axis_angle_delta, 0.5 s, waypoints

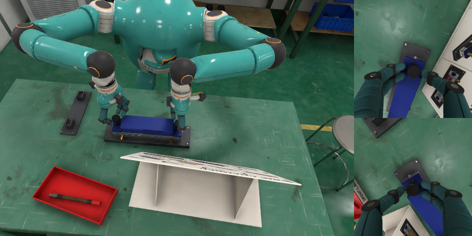R 512 -109 105, 0 0 -100, -87 48 0, 33, tips 0 -26 145, 12 24 147, -12 25 146. L 512 110 104, 0 1 -100, 97 25 0, 33, tips 0 26 146, 12 -24 147, -12 -25 147. Base. Camera 971 96 757, -59 1 -81, -6 100 6

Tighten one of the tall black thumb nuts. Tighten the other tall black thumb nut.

right position: 0.0 0.0 0.0; rotation: -0.01 0.00 1.00 62.2; gripper: 2.3; thumb: 0.0 0.7 0.0; index: 0.0 -0.8 0.0; middle: 0.0 -0.8 0.0
left position: 0.0 0.0 0.1; rotation: 0.00 0.00 1.00 61.9; gripper: 2.0; thumb: 0.0 -0.8 0.0; index: 0.0 0.9 0.0; middle: 0.0 0.9 0.0
base: 0.0 0.0 0.0
